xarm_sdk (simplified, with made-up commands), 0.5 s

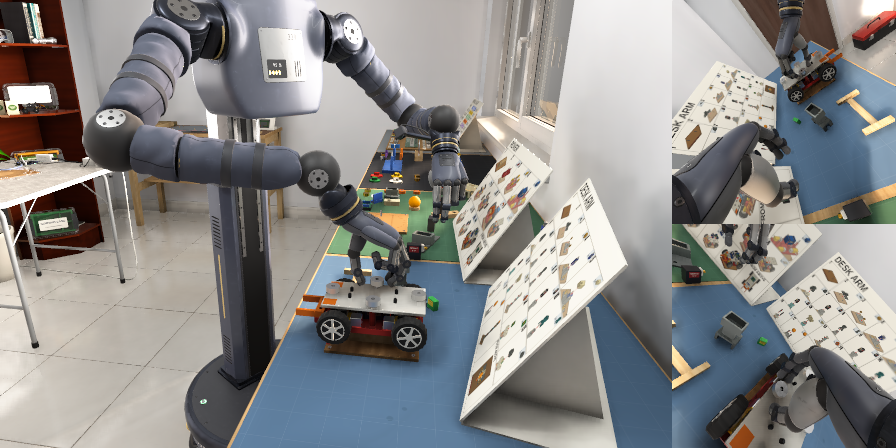R 517 -122 856, 0 -1 -100, 61 79 -1, 37, tips 15 21 124, 24 72 125, 6 73 126, -10 40 66, -21 39 59. L 449 169 895, 0 0 -100, -67 74 0, 37, tips 14 -20 125, 23 -73 125, 7 -73 125, -10 -40 66, -21 -39 59. Base. Camera 996 -687 1216, -68 66 -33, 70 72 0
right.set_servo_cartesian([516.8, -121.7, 855.9, -179.5, 0.4, 142.6])
right.set_gripper_position(327)
right.move_thumb(15.0, 20.7, 123.9)
right.move_index(23.5, 72.2, 125.0)
right.move_middle(6.4, 72.9, 125.5)
right.move_ring(-10.0, 39.8, 65.6)
right.move_little(-21.2, 38.5, 58.8)
left.set_servo_cartesian([449.3, 168.5, 895.2, -179.9, 0.2, -138.1])
left.set_gripper_position(330)
left.move_thumb(14.4, -20.3, 124.5)
left.move_index(23.4, -72.6, 125.3)
left.move_middle(6.6, -72.6, 125.1)
left.move_ring(-9.6, -40.1, 65.6)
left.move_little(-21.4, -38.9, 59.5)
base.move(0.0, 0.0, 0.0)

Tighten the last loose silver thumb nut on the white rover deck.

right.set_servo_cartesian([519.1, -122.0, 856.6, -179.9, -0.2, 191.6])
right.move_thumb(15.1, 20.3, 123.9)
right.move_index(23.5, 71.4, 124.9)
right.move_ring(-10.0, 39.8, 65.8)
right.move_little(-21.5, 38.6, 60.0)
left.set_servo_cartesian([449.2, 168.9, 895.2, -179.9, 0.1, -138.1])
left.set_gripper_position(332)
left.move_thumb(14.5, -20.3, 124.5)
left.move_ring(-9.6, -40.2, 65.7)
left.move_little(-21.2, -38.9, 59.5)
base.move(0.0, -0.1, 0.0)
